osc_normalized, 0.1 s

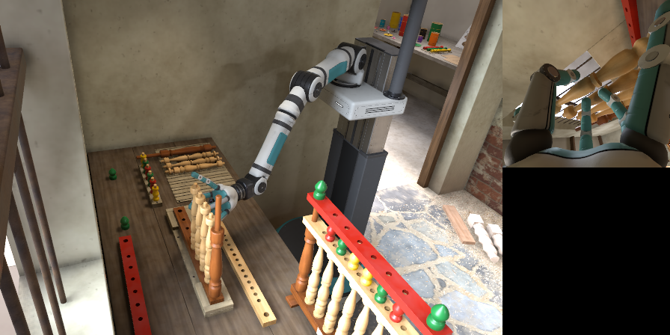R 842 406 191, 94 35 -1, -35 94 3, 44, tips 0 -30 146, 113 -37 129, 18 24 147, -18 24 147, -113 -37 129. Base. Camera 1140 1407 1004, -36 -77 -52, -92 38 7

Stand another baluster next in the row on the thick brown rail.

[-0.028, -0.014, 0.001, 0.000, 0.000, 0.000, 0.45, 0.000, 0.000, 0.000, 0.000, 0.000, 0.000, 0.000, 0.000, 0.000, 0.000, 0.000, 0.000, 0.000, 0.000, 0.000, 0.000, 0.000, 0.000]
